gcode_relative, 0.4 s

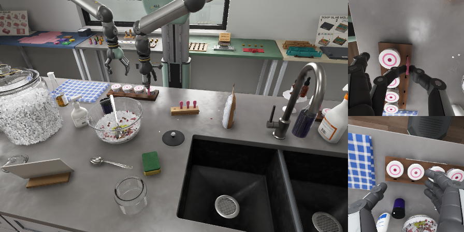R 399 -244 1057, 0 0 -100, -22 98 0, 78, tips 0 -50 145, 23 46 147, 0 46 147, -23 47 147. L 446 -51 1008, 1 1 -100, 100 1 1, 0, tips 0 12 145, 23 -79 145, 0 -4 146, -23 -87 142. Base. Camera 1437 333 1597, -77 -18 -62, -21 98 -3

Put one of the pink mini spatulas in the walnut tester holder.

T1 G91 G1 X0.1 Y0.0 Z0.0 A0.0 B0.0 C0.0 S78.4
T2 G91 G1 X0.3 Y-0.6 Z-3.5
